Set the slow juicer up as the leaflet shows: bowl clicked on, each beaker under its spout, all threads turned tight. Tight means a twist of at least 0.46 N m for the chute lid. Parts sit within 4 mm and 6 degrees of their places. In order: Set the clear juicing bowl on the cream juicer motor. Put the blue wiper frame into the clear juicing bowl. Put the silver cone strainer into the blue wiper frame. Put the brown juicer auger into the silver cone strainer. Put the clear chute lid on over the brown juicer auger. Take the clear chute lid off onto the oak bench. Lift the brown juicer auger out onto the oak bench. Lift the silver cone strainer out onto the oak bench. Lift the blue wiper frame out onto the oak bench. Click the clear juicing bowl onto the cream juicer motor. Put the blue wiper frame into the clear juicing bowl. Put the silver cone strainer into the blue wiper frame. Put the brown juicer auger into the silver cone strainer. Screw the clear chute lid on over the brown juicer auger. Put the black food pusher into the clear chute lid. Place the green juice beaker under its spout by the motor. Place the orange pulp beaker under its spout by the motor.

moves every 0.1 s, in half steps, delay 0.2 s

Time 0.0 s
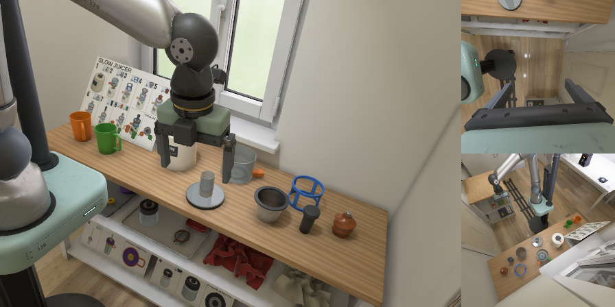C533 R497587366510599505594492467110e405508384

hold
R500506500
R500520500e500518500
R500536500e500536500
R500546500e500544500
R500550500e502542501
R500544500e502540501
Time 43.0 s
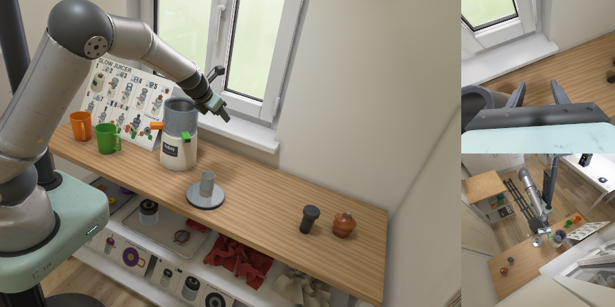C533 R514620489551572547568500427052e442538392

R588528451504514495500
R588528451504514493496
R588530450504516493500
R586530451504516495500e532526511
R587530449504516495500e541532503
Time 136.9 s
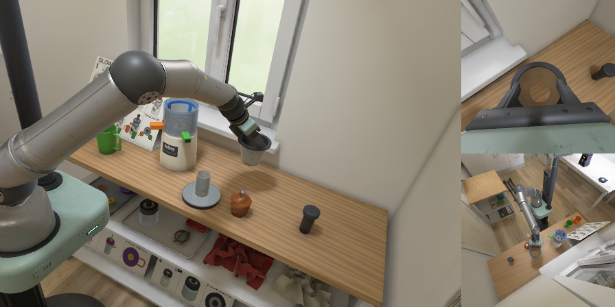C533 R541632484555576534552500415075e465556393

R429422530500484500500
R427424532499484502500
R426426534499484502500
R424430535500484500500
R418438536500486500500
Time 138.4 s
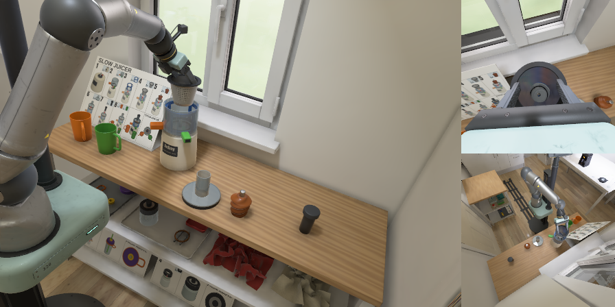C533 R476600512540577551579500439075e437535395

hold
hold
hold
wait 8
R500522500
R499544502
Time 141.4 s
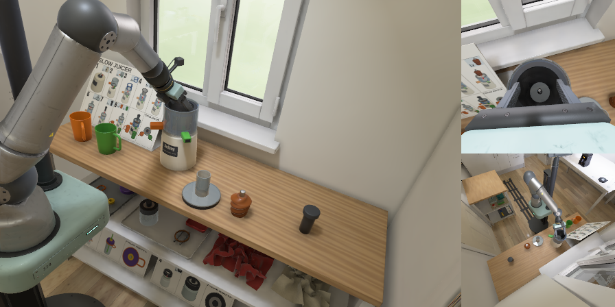C533 R475625513539576551579500439075e440538403

hold
R500500500
hold
hold
R497478497
R498456491
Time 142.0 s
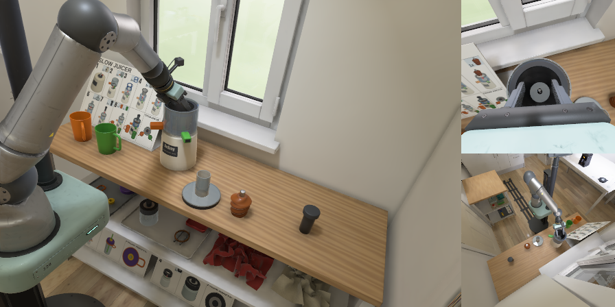C533 R475625513539577551579500439055e440538403

R511456476
R529470460500504500500
R550482439499510502500
R562490424498514501497
R570504418498518501500e492494461
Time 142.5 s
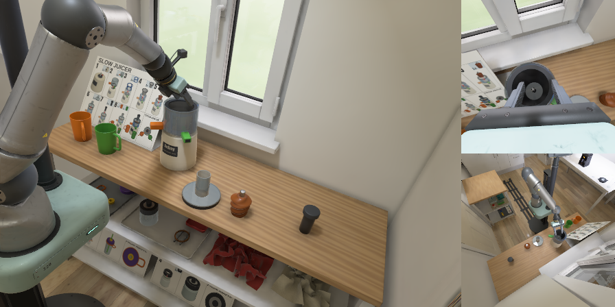C533 R479616506540576550578500437055e437535397

R570518420500522500500e494496469
R570534420500524500500e496498482
R567546423498522501496e502500492
R563556428498522501500e510504501
R560560431499522502500
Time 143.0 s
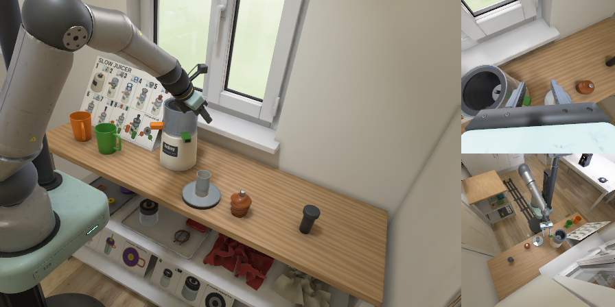C533 R496619486548577542566500425052e435534387

R558564433499522502500
R558566433498522501497
R558566433498522499500
R557566435500522500500
R559568437499520502500
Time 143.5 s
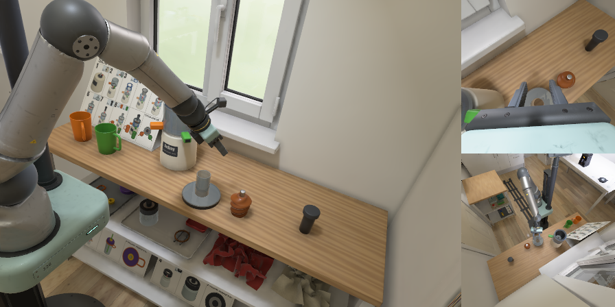C533 R515638464554579529547500412045e441537388

R558568439498518501500
R549558449498514499500e552538485
R537546462
R522526479500502500500
hold
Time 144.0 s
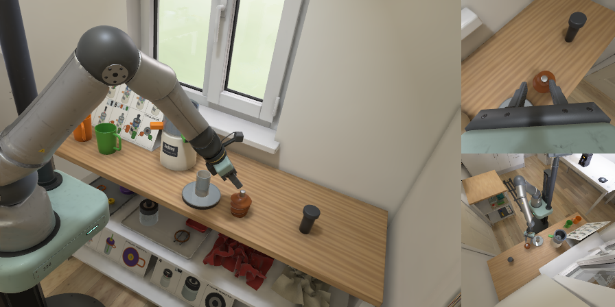C533 R530656449557579520533500405045e454545387

hold
R500500500
hold
hold
R508516500
R518532501
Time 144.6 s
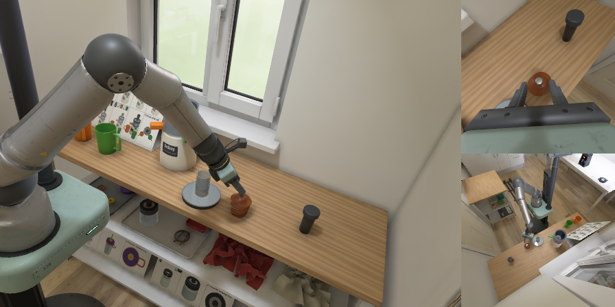C533 R532658447557579520532500405045e457548386

R520536503
R517528505
R509518505
R503508503
hold
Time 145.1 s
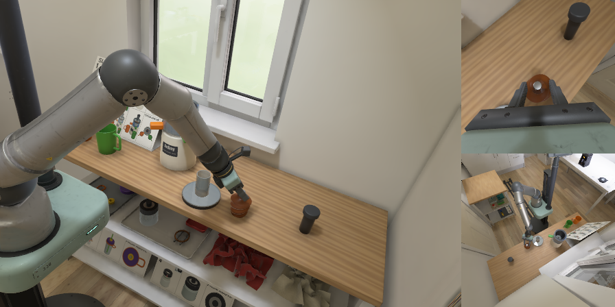C533 R536666447557580519532500405045e463554386

hold
R500500500500500500460
R500500500500500500460
R500502500500500500474
hold
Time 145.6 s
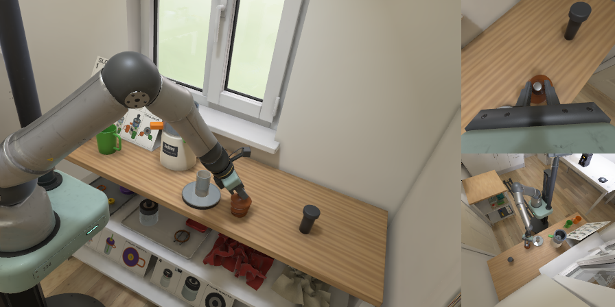C533 R536666448558579520532500405017e464555386

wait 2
R498474501
R492442508502498501500
R480418521500494500500
R470410533500490500500
R461408543500486500500e446458493
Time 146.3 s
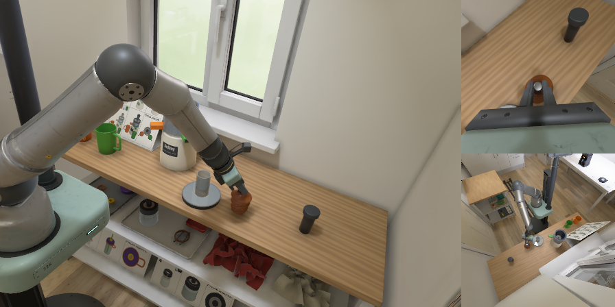C533 R535660449557579520533500406017e460550387

R456412546500484500500e455466483
R453418549500482500500e459472483
R452418553501482498500e461478483
R452418553501482498500e465482484
R450420553500482500500
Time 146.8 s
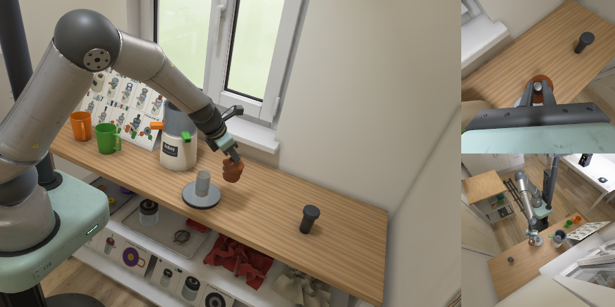C533 R524636460554580527545500411017e445539385

R450422553500482500500
R447424556500482500500
R447426558502482501500
R444430559502482501500
R442436561500482500500
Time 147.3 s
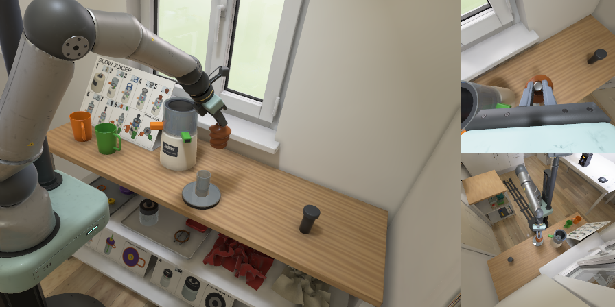C533 R510614475549580536560500420017e437535382

R438442566501482498500
R435456571501482498500
R430470574500484500500
R429490578500484500500
R429508576502486501500
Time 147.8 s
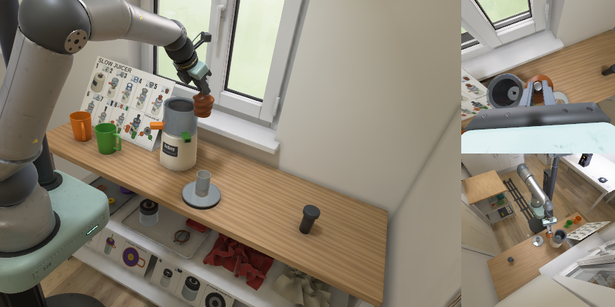C533 R493598493542579544573500431017e435534385

R441518563502492501500
R456518546500496500500
R475510524
R492504508
hold
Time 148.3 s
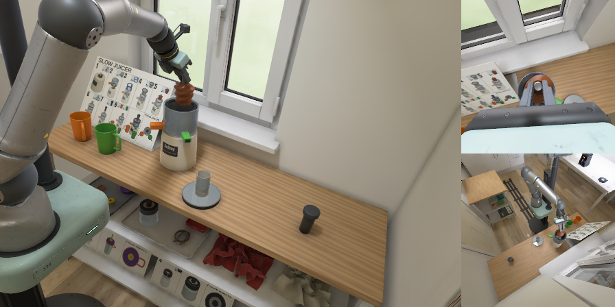C533 R477599510537579548579500439017e437535396

hold
hold
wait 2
R500520500
R500544500
R499556502
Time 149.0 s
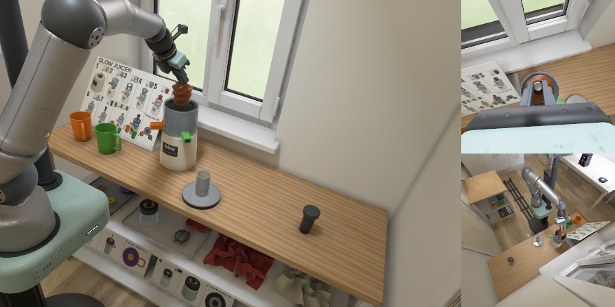C533 R475600512537580548579500439017e437535397

R500560500
R500560500
R499556498
R499544498
R500532500
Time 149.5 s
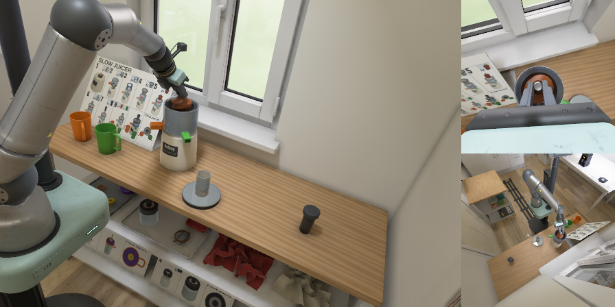C533 R475615513537579548579500439017e439537401

R500526500
R499522498
R498512499
hold
hold
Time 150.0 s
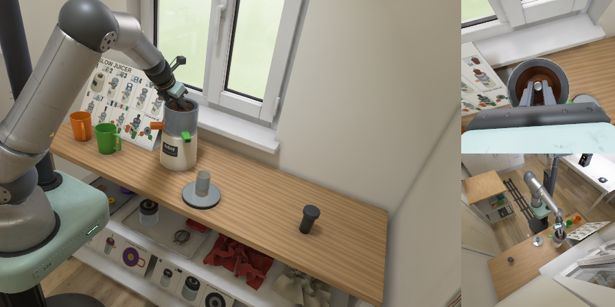C533 R475625513537579548579500439017e440538404

hold
R500504500500500500528
R500502500
hold
hold
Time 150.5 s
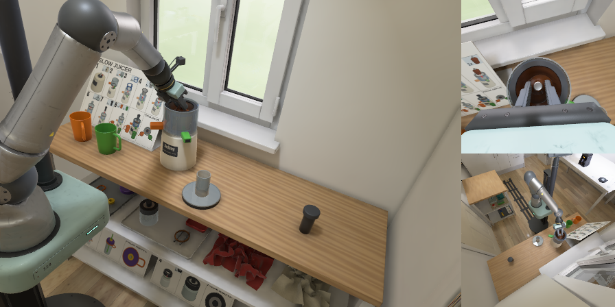C533 R475625513537579548579499439043e440538404

hold
hold
R499478498
R498458491
R504458476499502502500
R519470462497508503503
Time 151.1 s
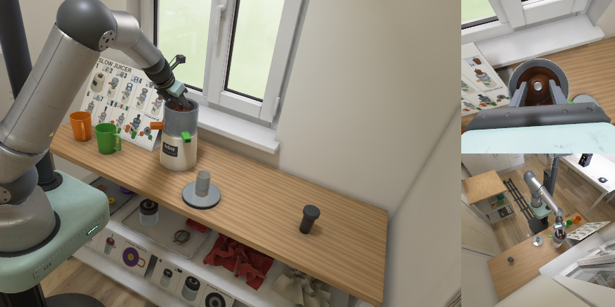C533 R475624512537579548579500439045e440538403

R529482446492516508500
R534488435489524511507
R537494431486528513500
R534500435486530515506
R533514439487530517500
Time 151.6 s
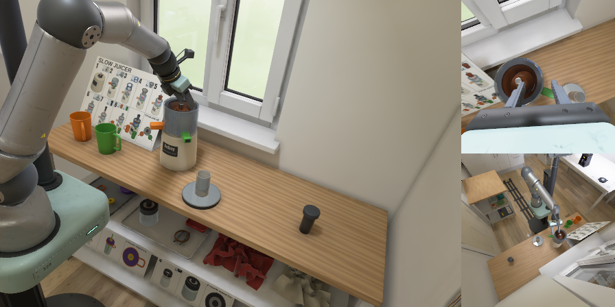C533 R482616498538585537570501428054e436535395

R533524441487530517505
R531536446489532516500
R525544453489530516506
R524550457491530518500
R523554461493530519506
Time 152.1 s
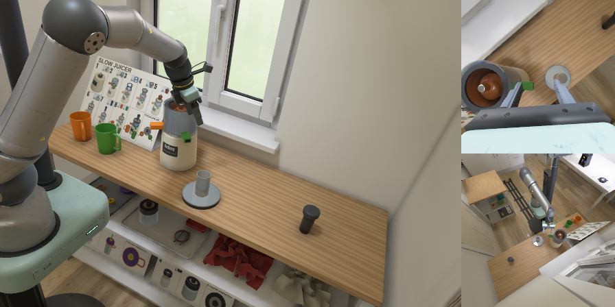C533 R490622482532593517546501411071e439536393

R520556466493530519500
R517556467493530519503
R517558467495530519500
R517560469497530520500
R516562471499530518500
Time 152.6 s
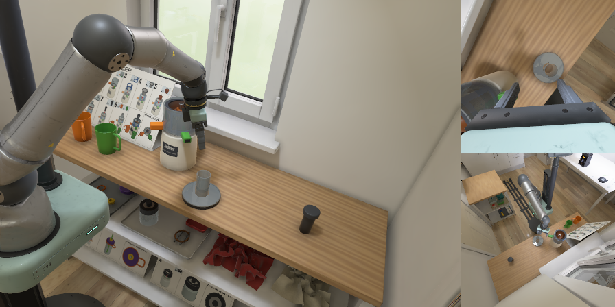C533 R496637472517599503518500402080e450543395

R516562471499528518500
R516560473500520515500
R515554477502512509500
R508532486
R503510497
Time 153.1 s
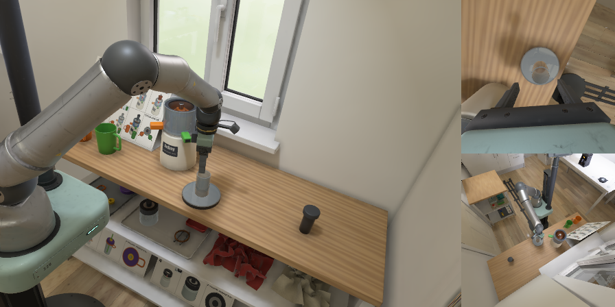C533 R500653465501600500495500400080e461552394

R500502500
hold
hold
hold
R502520501
R502540499
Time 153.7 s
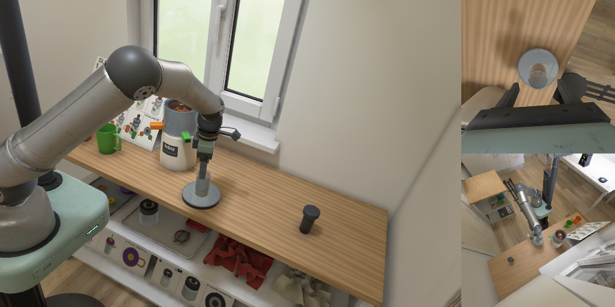C533 R501657463500600500493500400080e463554393

R502550501
R500550500
R500546500
R500536500
R500520500
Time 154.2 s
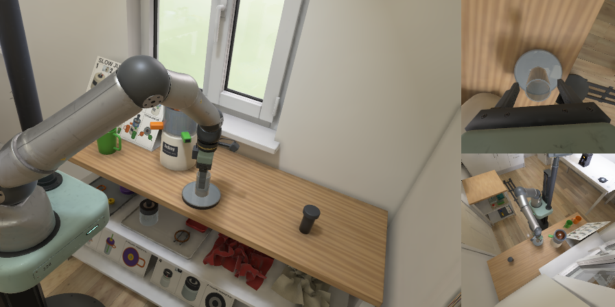C533 R502668463500600500493500400080e467559395

R500506500500500500460
R500502500
hold
R500502500
hold
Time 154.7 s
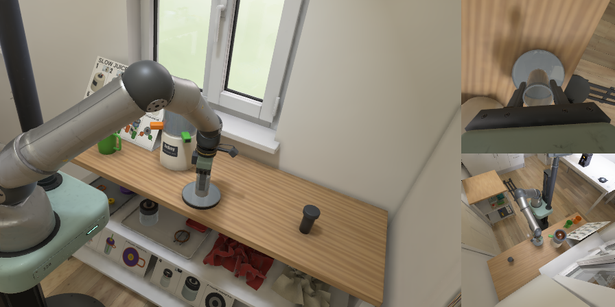C533 R502672463500600500493500400049e469561397

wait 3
R500474500
R498444499500496500500
R496416501500486500500e477468477
R495404505500478500500e474468474
R492398506500472500500
R488398507500468500500
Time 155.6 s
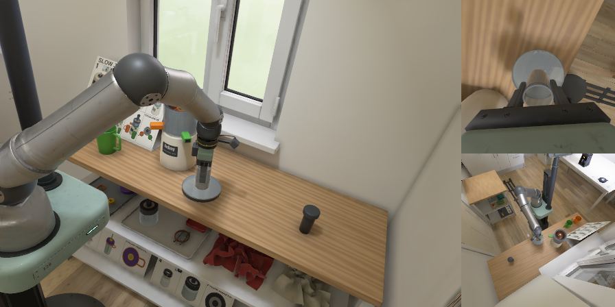C533 R501661463500600500497500400049e465556394

R487400509500466500500
R486400515500466500500
R482402520500466500500
R479404523500466500500
R478406529498468499500
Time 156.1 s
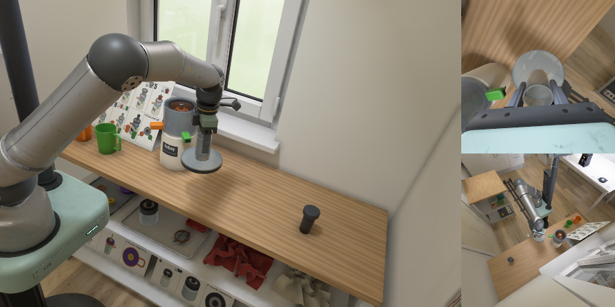C533 R498633465500600500528500404049e457548389

R475410539500468500500
R467422551500466500500
R463436560500466500500
R457458575500466500500
R453480582500466500500
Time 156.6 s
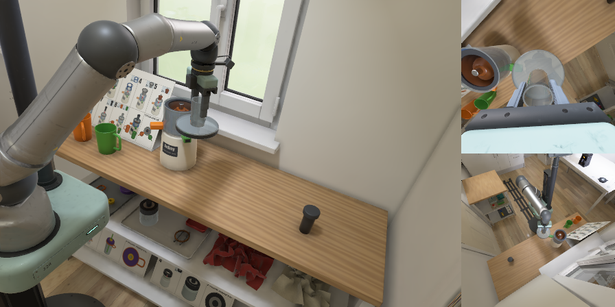C533 R492610473500600500554500416049e452545393

R451502588500470500500
R452514586500474500500
R460518572500482500500
R471514554502492501500
R484508529
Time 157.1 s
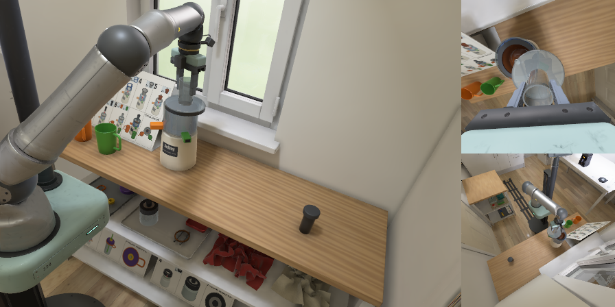C533 R478604498500600500579500439049e455550410

R495502511500500500500
hold
hold
hold
hold
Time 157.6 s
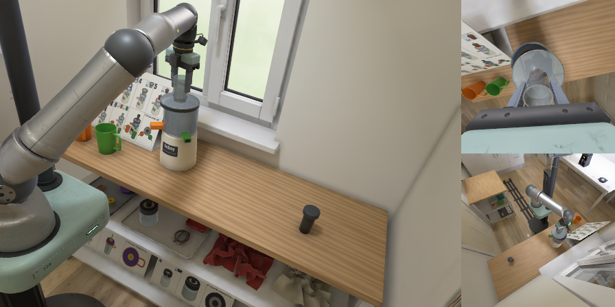C533 R474606505500600500581500442049e455553417

hold
R501502511
R502504521
R501504525
R502504521
R502506517
R501506511
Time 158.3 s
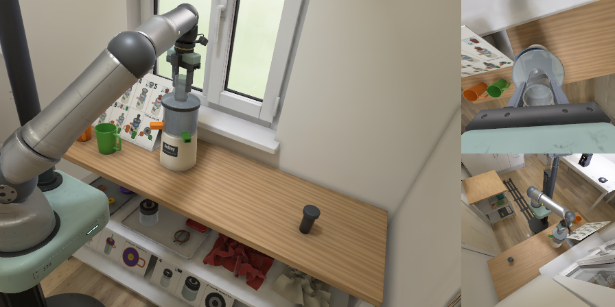C533 R474606509500600500581500442049e455555421

R501504504
R501506502
R500510500
R500510500
R501506498
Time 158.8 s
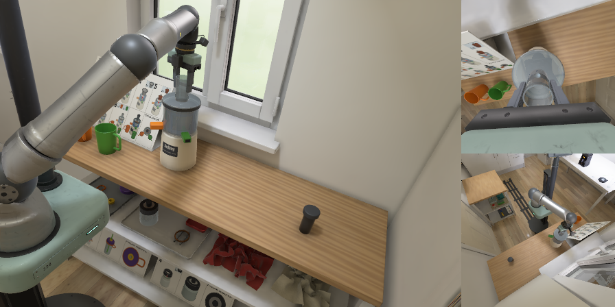C533 R474608512500600500581500442049e455557424

hold
hold
hold
R499504502
R500508500
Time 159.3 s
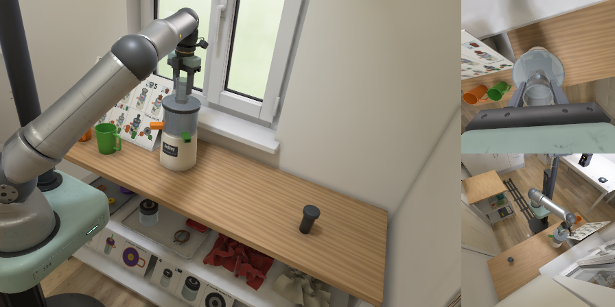C533 R474610512500600500581500442049e456557423

R500508500500508500500
R500504500500518500500
R500504500500536500500
R500504500500552500500
R500504500500564500500
